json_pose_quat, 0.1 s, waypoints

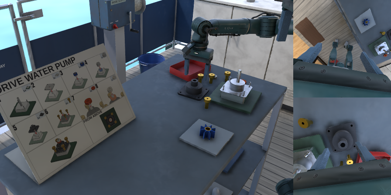R 554 -393 948, 1 -1 -100, 80 -60 1, 75. L 473 89 1267, 0 0 -100, 0 -100 0, 110. Base. Camera 860 672 1510, -8 -85 -53, -100 9 1
{"right": {"position": [0.554, -0.393, 0.948], "rotation": [0.005, 0.895, 0.445, 0.001], "gripper": 0.075}, "left": {"position": [0.473, 0.089, 1.267], "rotation": [0.000, -1.000, 0.000, 0.000], "gripper": 0.110}, "base": [0.000, 0.000, 0.000]}

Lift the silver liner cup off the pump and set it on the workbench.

{"right": {"position": [0.518, -0.380, 1.002], "rotation": [0.001, 0.897, 0.443, -0.002], "gripper": 0.074}, "left": {"position": [0.472, 0.089, 1.267]}}
